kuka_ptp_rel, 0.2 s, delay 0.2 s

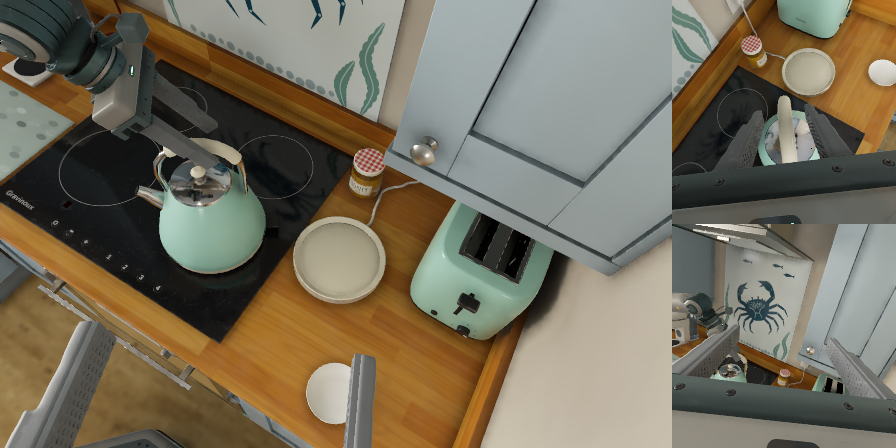R joints 64 13 -28 140 -122 77 28, 466 84 577, 37 93 -7, 93 -36 7, 128. L joints 116 104 -107 135 -105 68 27, 457 499 278, 58 -7 -81, -11 -99 0, 61. Torso joints 867. Camera 489 25 811, 20 47 -86, 96 -25 8

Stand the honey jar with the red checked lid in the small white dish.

R: PTP_REL {A1 0.05, A2 -0.02, A3 0.00, A4 0.07, A5 -0.02, A6 0.06, A7 0.09}
L: PTP_REL {A1 -2.92, A2 -7.23, A3 -1.03, A4 -4.52, A5 -4.80, A6 -0.53, A7 9.75}
L: GRIP(94.9)
